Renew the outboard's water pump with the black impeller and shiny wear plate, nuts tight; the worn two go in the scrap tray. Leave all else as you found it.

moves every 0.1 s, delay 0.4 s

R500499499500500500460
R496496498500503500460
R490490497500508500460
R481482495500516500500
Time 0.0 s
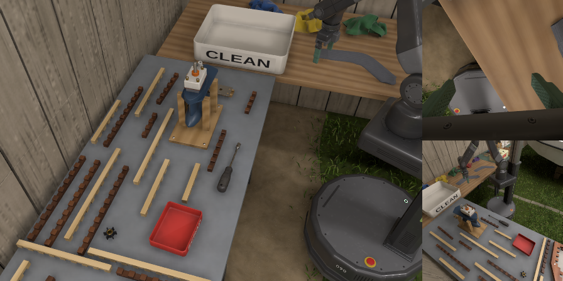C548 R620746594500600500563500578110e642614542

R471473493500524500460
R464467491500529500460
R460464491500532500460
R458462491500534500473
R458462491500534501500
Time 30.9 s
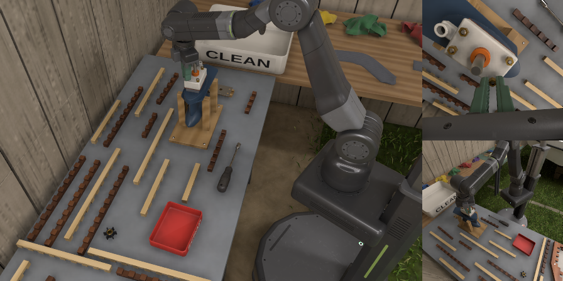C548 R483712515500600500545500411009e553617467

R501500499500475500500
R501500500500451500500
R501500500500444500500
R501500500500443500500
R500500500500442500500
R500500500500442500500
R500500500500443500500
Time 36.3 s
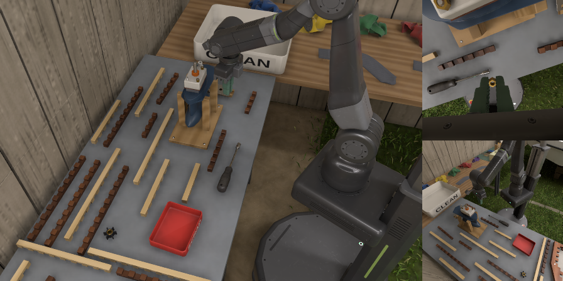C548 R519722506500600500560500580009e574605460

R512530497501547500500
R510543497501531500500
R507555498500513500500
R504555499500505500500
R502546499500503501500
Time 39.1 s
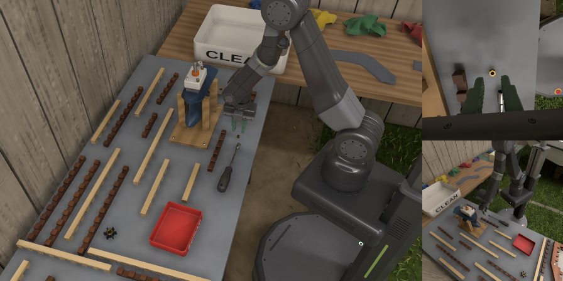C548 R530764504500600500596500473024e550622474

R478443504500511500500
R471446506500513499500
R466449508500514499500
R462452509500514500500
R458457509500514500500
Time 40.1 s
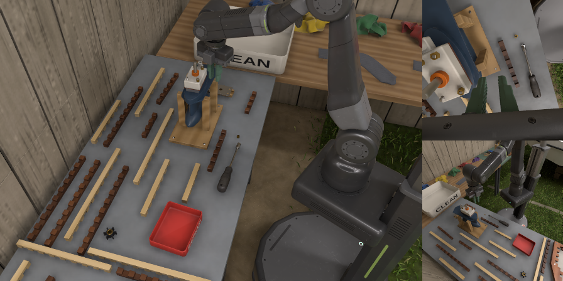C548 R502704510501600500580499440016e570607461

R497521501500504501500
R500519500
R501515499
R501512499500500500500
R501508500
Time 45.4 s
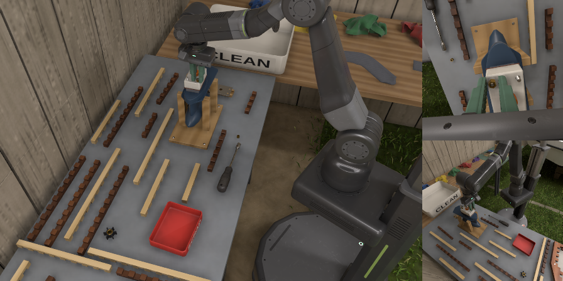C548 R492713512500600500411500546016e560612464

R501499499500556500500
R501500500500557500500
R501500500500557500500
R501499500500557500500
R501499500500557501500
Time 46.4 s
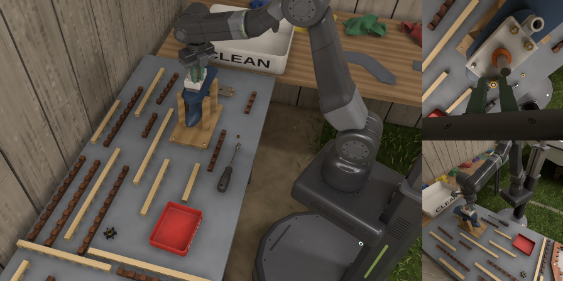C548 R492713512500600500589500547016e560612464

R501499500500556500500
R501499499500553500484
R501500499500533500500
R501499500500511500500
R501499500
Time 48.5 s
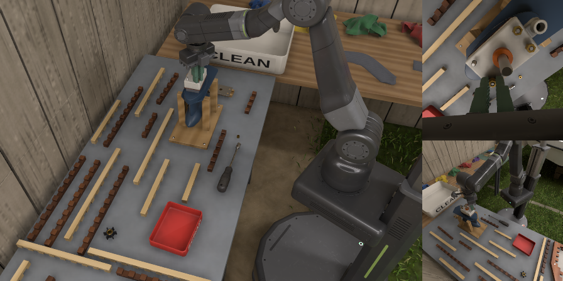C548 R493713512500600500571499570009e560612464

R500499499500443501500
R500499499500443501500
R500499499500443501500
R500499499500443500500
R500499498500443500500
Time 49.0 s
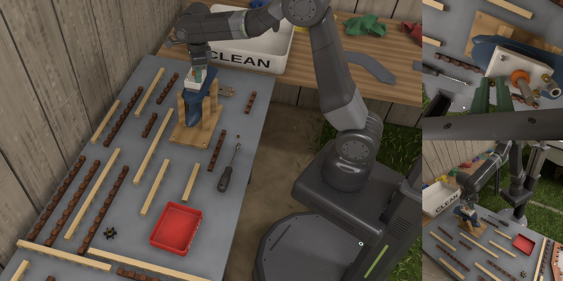C548 R493713512500600500471500596009e560612464

R500499498499443500500
R500499498499443500500
R501499498499444500500
R501499498499444500500
R501499498500447500510
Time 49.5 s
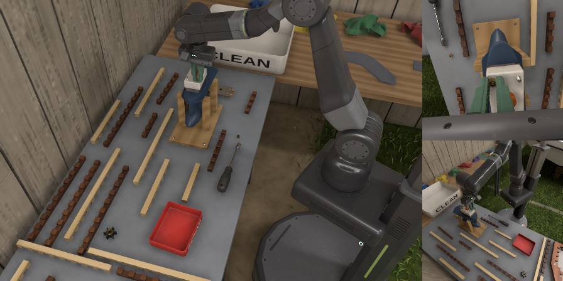C548 R492713512500600500400500508009e560612464

R501499498500467500507
R501499499499489500500
R501499499
R501500500500504500500
R501500500500524500500
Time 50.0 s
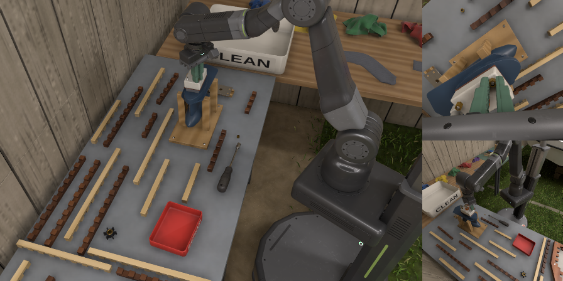C548 R492712512500600501441501419009e560612464

R501499499500546500500
R501499499500555500500
R501499500500557500500
R501499500500557500500
R501499500500557500500
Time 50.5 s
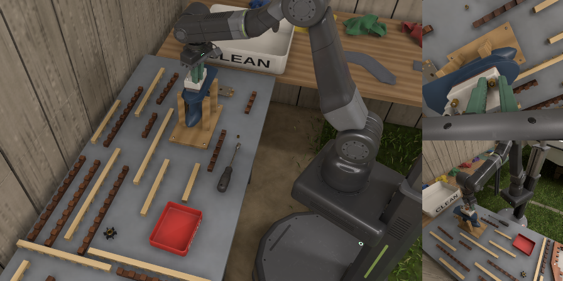C548 R492713512500600500432500427016e560612464

R501499500500557500500
R501499500500557500500
R501499499501557500500
R501500499500557500500
R501500500500556500500
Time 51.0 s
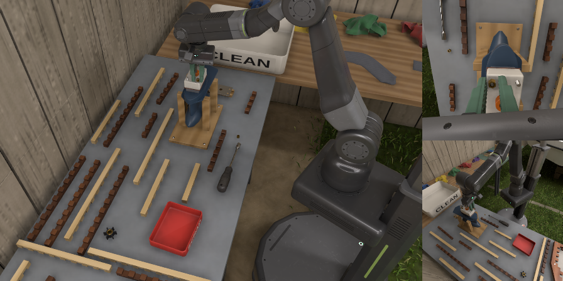C548 R492712512500600499407500536016e560612464

R501500500500556500500
R501499499500557500500
R501499500500557500500
R501499500500557500500
R501499500500557500500
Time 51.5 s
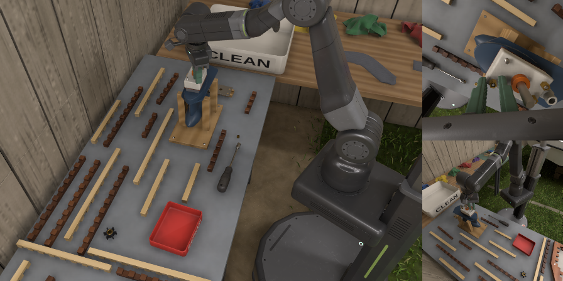C548 R492713512500600500488500599016e560612464

R501499499500557500500
R501500499500557500500
R501500500500557500500
R501499500500556500500
R502499500500556501500
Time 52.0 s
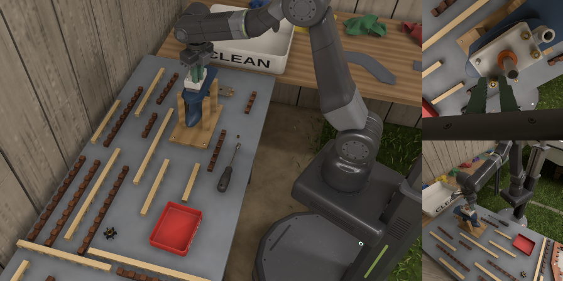C548 R492712512500600500583500556016e560612464

R502499500500557501500
R501499500500557500500
R500499499500553500484
R501499499500533500500
R502499500500511500500
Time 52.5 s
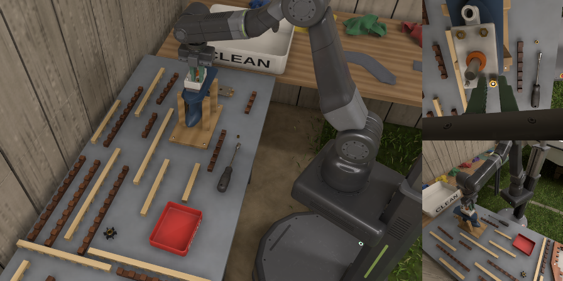C548 R492713512500600500588500453016e560612464

hold
hold
hold
R501499499500476500500
R501499499500452500500
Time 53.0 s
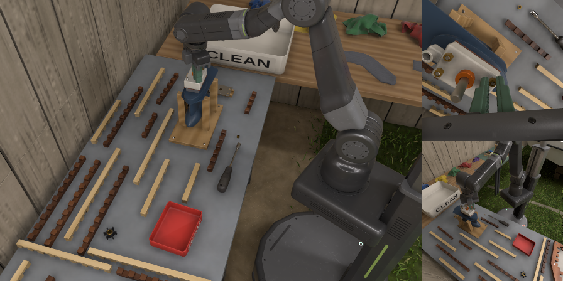C548 R492712512500600500544500410009e560612464

R501499500500444500500
R501499500500443500500
R501499500500443500500
R501499500500443500500
R501499500500443500500
R500499500500443500500
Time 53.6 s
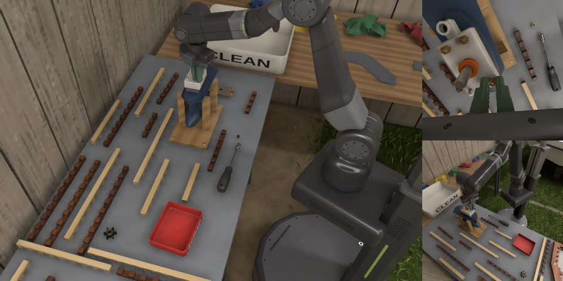C548 R492712512500600500586500449009e560612464

R500499500500443501500
R500499500500443501500
R500499500500443501500
R500499500500443500500
R500499499500444500500
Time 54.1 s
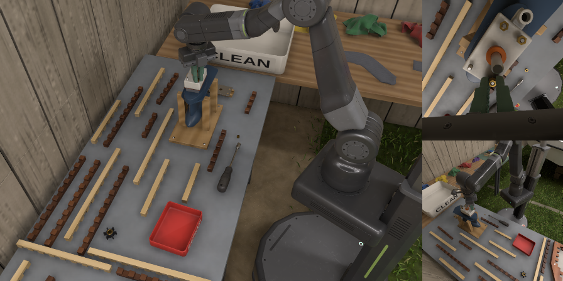C548 R493712512500600500579500562009e560612464

R500499499500444501500
R500499499500443501500
R500499499500443501500
R500499499500443500500
R500499498500443500500
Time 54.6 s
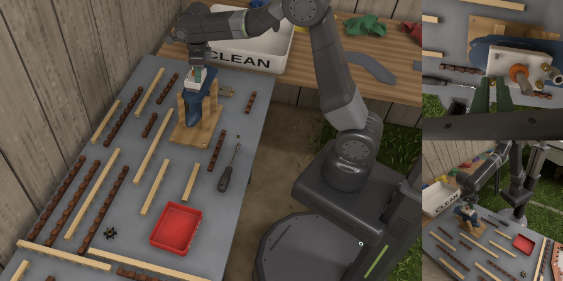C548 R493712512500600500482500598009e560612464

R500499498500443500500
R500499498499443500500
R500499498499443500500
R501499498499443500500
R501499498499443500500
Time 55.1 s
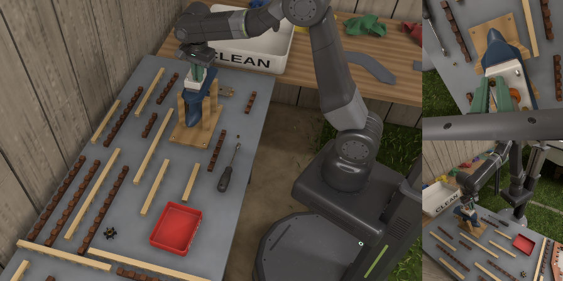C548 R492712512500600500404500529009e560612464

R501499498499447500510
R501500498500468500507
R501500498500489500500
hold
R501499499499504500500
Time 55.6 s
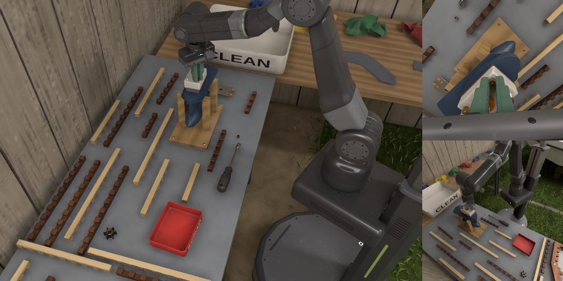C548 R492712512501600500429501429009e560612464

R501499500499525501500
R501499500500546501500
R501499500500555500500
R501499500500557500500
R501500500500557500500
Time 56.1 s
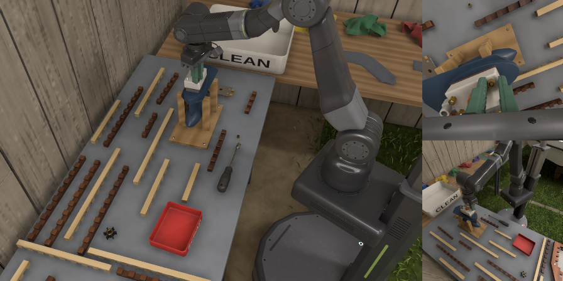C548 R492712512500600500438500421016e560612464

R501499499500557500500
R501499499500557500500
R501499500500557500500
R501500500500557500500
R501500500500556500500
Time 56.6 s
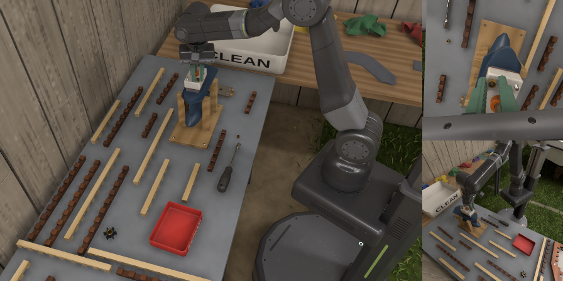C548 R492712512500600500400500504016e560612464

R501499500500556500500
R501499500500557500500
R501499499500557500500
R501499499500557500500
R501499500500557500500
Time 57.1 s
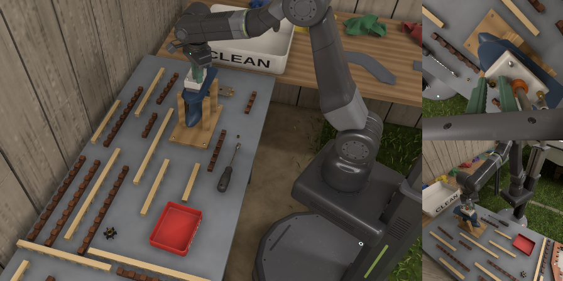C548 R492712512500600500467500594016e560612464

R501500500500557500500
R501500500500557500500
R501499499500557500500
R501499499500557501500
R501499500500556501500
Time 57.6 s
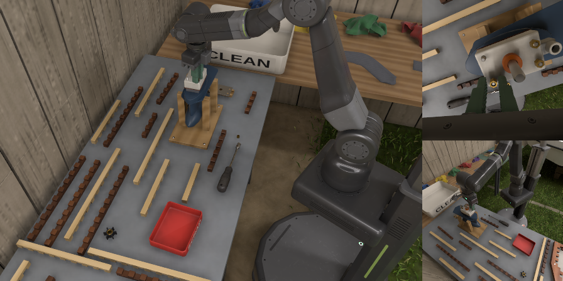C548 R492712512500600500569500572016e560612464

R502499500500556500500
R501499500500557500500
R501499500500557500500
R501500500500553500484
R501500499500533500500
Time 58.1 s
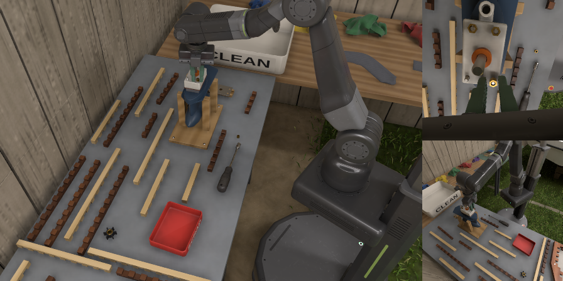C548 R492712512500600500596500473016e560612464

R501499499
hold
R502499500500500500500
hold
hold
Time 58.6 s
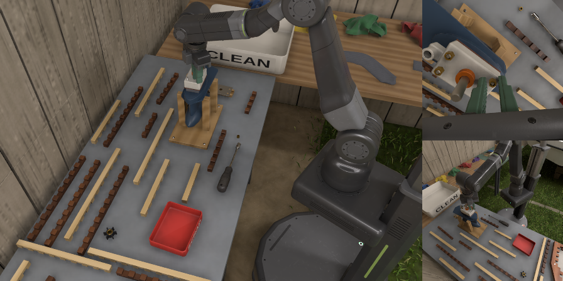C548 R492712512501600500544500410016e560612464

hold
R501499499500476500500
R501499499500451500500
R501499500500444500500
R501499500500444500500
R501499500500443500500
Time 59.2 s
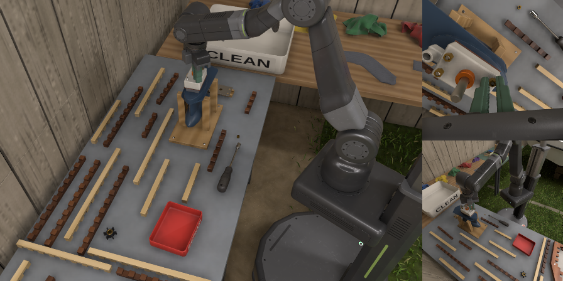C548 R492712512500600500557500418009e560612464

R501499500500443500500
R501499500500443501500
R500499500500443501500
R500499500500443500500
R500499500500443500500
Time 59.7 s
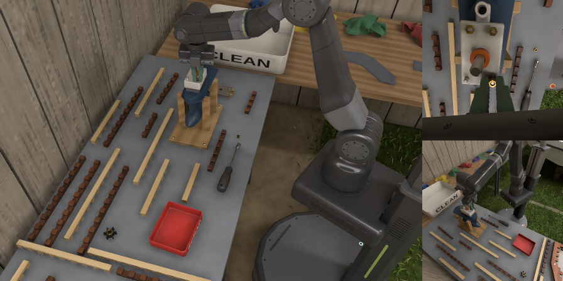C548 R492712512501600500600499501009e560612464

R500499500500443500500
R500499500500443500500
R500499499500444500500
R500499499500444500500
R500499499499443500500
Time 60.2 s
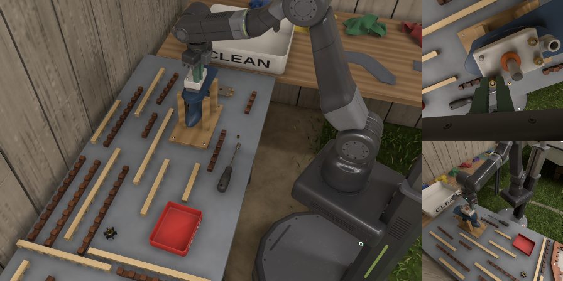C548 R493712512500600500545500589009e560612464

R500499499499443500500
R500499499500443501500
R500499498500443501500
R500499498499443500500
R500499498499443500500
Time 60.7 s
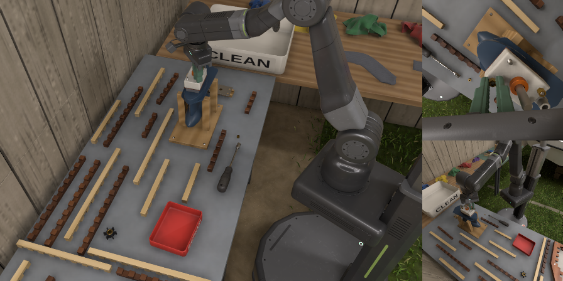C548 R493712512501600500434500575009e560612464

R500499498500443500500
R501499498500443500500
R501499498499443500500
R501499498499447500510
R501499498499468500507
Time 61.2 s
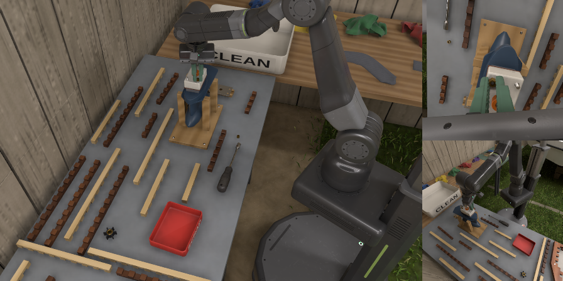C548 R492712512501600500403501475009e560612464

R501499498499489500500
hold
R501500500500504500500
R501499500500525500500
R501499500500546500500
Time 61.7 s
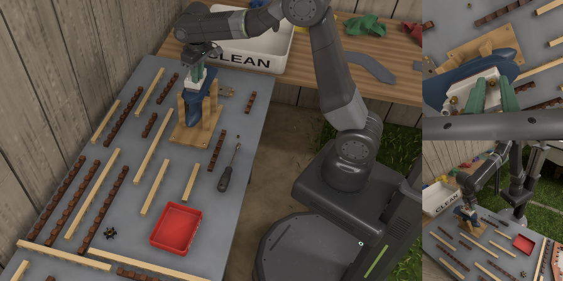C548 R492712512500600500444500417019e560612464

R501499500500555500500
R501499500500557500500
R501499500500557500500
R501499499500557500500
R501500499500557500500
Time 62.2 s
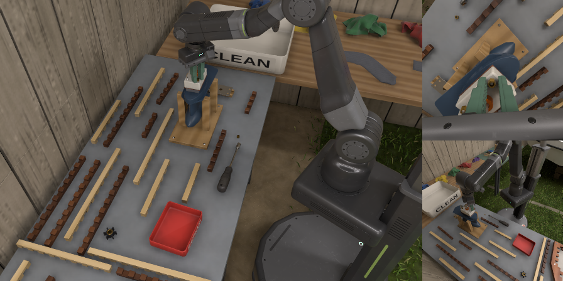C548 R492712512500600500413500451016e560612464

R501500500501557500500
R501499500500557500500
R501499499500556500500
R502499500500556500500
R501499500500557500500
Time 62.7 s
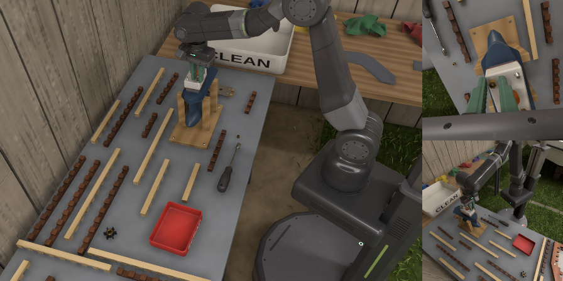C548 R492712512500600500423500564016e560612464

R501499500500557500500
R501500499500557500500
R501500499500557500500
R501499500500557500500
R501499500500557500500
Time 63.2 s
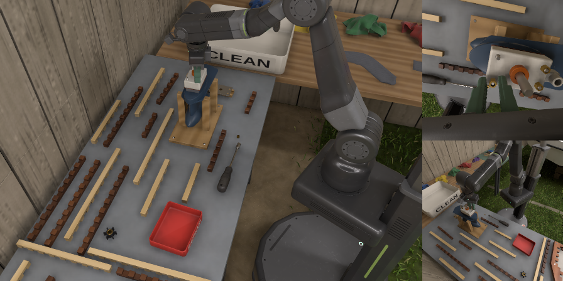C548 R492712512500600500510500599016e560612464

R501499500500557500500
R501499500500556500500
R501500500500556500500
R501500499500557500500
R501499499500557500500
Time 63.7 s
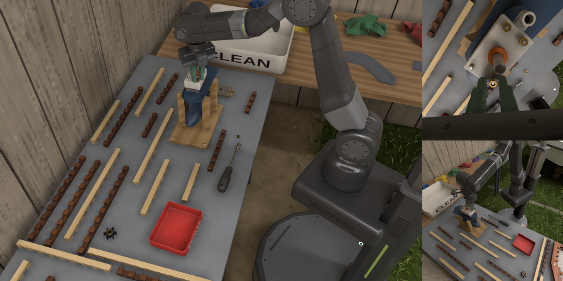C548 R492712512500600500597500526016e560612464

R501499500501557500500
R501499500501553500484
R501499499500533501500
hold
hold
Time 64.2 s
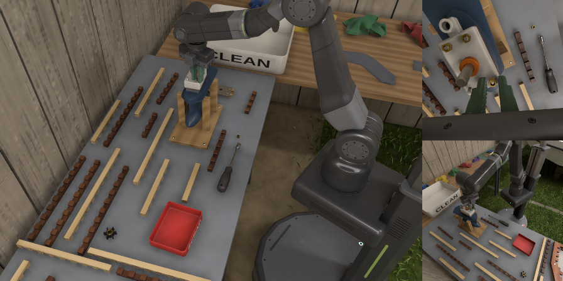C548 R492712512501600500568500427016e560612464

R502499500500500500500
hold
hold
R502499500500475500500
R502499500500451500500
R502499500500443500500
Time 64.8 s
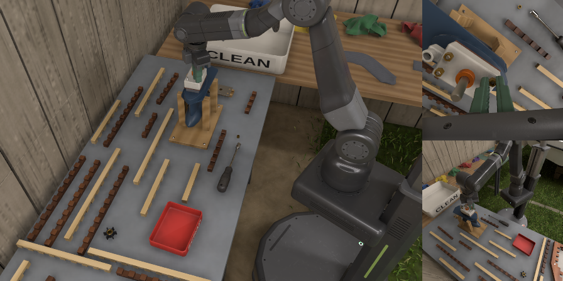C548 R492712512500600500544500410009e560612464

R501499500500442500500
R501499500500442500500
R501499500500443500500
R501499500500443500500
R500499500500442500500
